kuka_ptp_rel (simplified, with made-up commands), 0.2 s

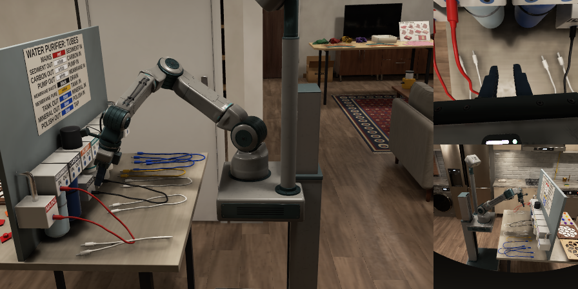R joints 18 53 79 105 -77 67 80, 550 271 187, 36 4 -93, 9 -100 -1, 24. Torso joints 555. Base. Camera 22 1564 768, 10 -94 -33, -100 -9 -4

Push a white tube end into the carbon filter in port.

PTP_REL {A1 -1.87, A2 3.09, A3 -3.72, A4 1.71, A5 -4.82, A6 -3.22, A7 1.72}
